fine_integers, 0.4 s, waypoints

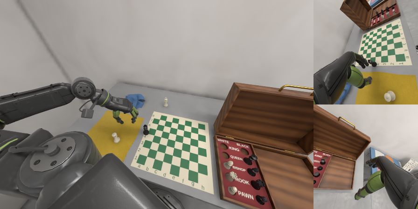R 410 -395 351, 0 0 -100, 100 0 0, 96, tips 15 -12 123, 21 106 124, 4 106 125, -13 107 122, -28 104 102. L 248 348 143, 1 0 -100, -79 62 -1, 36, tips 15 -22 124, 23 -72 126, 6 -72 125, -10 -40 66, -22 -39 59. Base. Head 37 43. Camera 85 50 538, 58 44 -68, 60 -80 0
40963,-39488,35109,-22199,-22206,-15,9600,1493,-1202,12307,2112,10563,12424,394,10632,12533,-1255,10667,12163,-2815,10435,10223,24770,34800,14345,-13669,28190,-75,3561,1477,-2168,12410,2348,-7234,12575,624,-7224,12539,-955,-4027,6574,-2158,-3895,5909,0,0,0,6479,7519

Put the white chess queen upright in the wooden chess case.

40923,-39510,35104,-22190,-22201,1,9600,1492,-1200,12307,2112,10562,12425,393,10631,12533,-1256,10666,12164,-2815,10434,10224,18649,39456,12091,-13800,28201,4,3580,1483,-2201,12411,2344,-7153,12575,616,-7201,12527,-959,-3947,6562,-2118,-3917,5881,24,38,-3,6476,7519
